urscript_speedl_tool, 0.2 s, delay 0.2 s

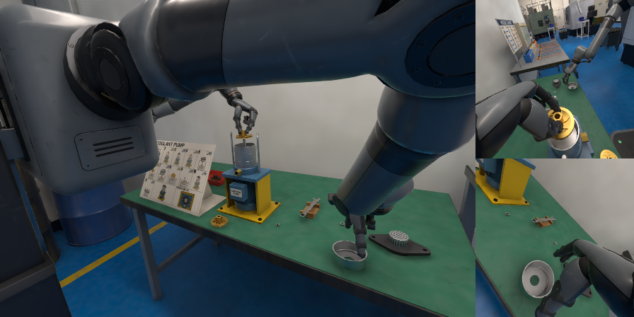R 280 375 499, 0 100 0, 29 0 96, 96, tips 17 -11 122, 29 105 124, 6 104 125, -13 40 66. L 15 129 846, -16 91 -37, -92 0 40, 5, tips 16 -32 123, 25 -61 125, 6 -45 64, -14 -42 57. Base. Camera 456, -2 27 96, 100 8 0

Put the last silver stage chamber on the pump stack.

speedl(in_tool([0.000, 0.000, 0.000, 0.00, 0.00, 0.00]), a=5) # right
rq_move(0) # right
set_thumb([0.000, 0.000, 0.000]) # right
set_index([0.000, 0.000, 0.000]) # right
set_middle([0.000, 0.000, 0.000]) # right
set_ring([0.000, 0.000, 0.000]) # right
speedl(in_tool([-0.006, -0.001, 0.010, 0.00, 0.00, 0.00]), a=5) # left
rq_move(255) # left
set_thumb([0.000, 0.000, 0.000]) # left
set_index([0.000, 0.000, 0.000]) # left
set_middle([0.000, 0.000, 0.000]) # left
set_ring([0.000, 0.000, 0.000]) # left
set_base([0.000, 0.000, 0.00])
